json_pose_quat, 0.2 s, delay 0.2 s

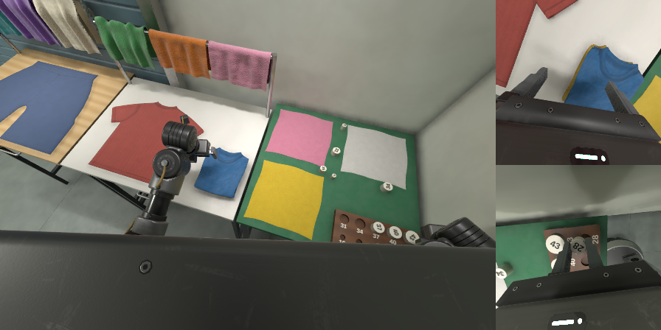R 203 -525 871, -3 -23 -97, -99 14 -1, 27. L 505 195 903, 29 0 -96, 0 -100 0, 110. Base. Camera 114 2 1563, 48 2 -88, 4 -100 0
{"right": {"position": [0.203, -0.525, 0.871], "rotation": [0.086, 0.649, -0.752, 0.078], "gripper": 0.027}, "left": {"position": [0.505, 0.195, 0.903], "rotation": [0.000, -0.989, 0.000, -0.149], "gripper": 0.110}, "base": [0.000, 0.000, 0.000]}

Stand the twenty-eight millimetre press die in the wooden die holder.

{"right": {"position": [0.192, -0.522, 0.854], "rotation": [0.088, 0.647, -0.753, 0.076], "gripper": 0.022}}
